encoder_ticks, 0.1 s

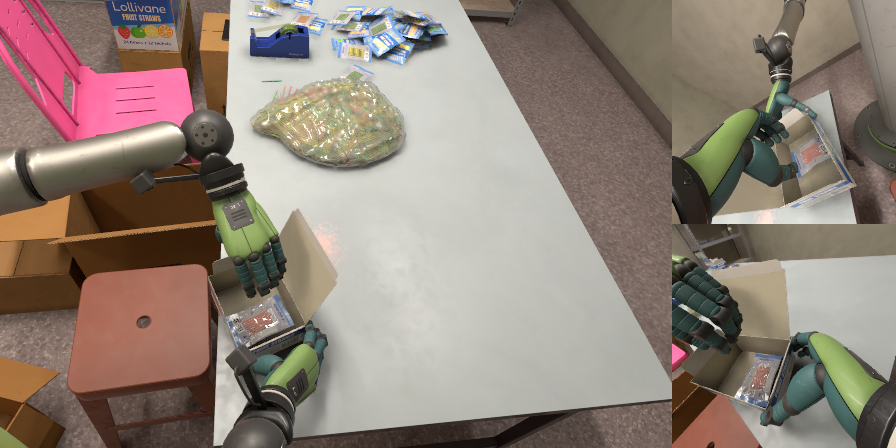R joints -27 12 -19 116 -12 -33 82, 384 -95 44, 38 64 -67, 83 -55 -7, 96, tips 16 -14 122, 21 110 121, 4 110 123, -12 106 122, -29 104 102. L joints 38 18 -50 85 84 -85 -79, 431 -18 116, -4 -17 -98, 56 81 -17, 41, tips 15 -19 124, 21 -75 125, 4 -75 125, -12 -76 122, -28 -78 110. Camera 139 -236 735, 58 18 -79, 44 -89 12
1744,2186,1837,3373,1914,1667,2976,96,16,-14,122,21,110,121,4,110,123,-12,106,122,-29,104,102,2478,2248,1479,3011,3004,1079,1145,41,15,-19,124,21,-75,125,4,-75,125,-12,-76,122,-28,-78,110

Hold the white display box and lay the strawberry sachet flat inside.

1744,2185,1837,3373,1912,1668,2976,95,15,-12,122,21,105,123,4,110,123,-12,106,122,-29,104,102,2471,2289,1545,3011,3082,1064,1083,50,15,-14,124,21,-79,125,4,-80,125,-12,-79,122,-27,-81,109
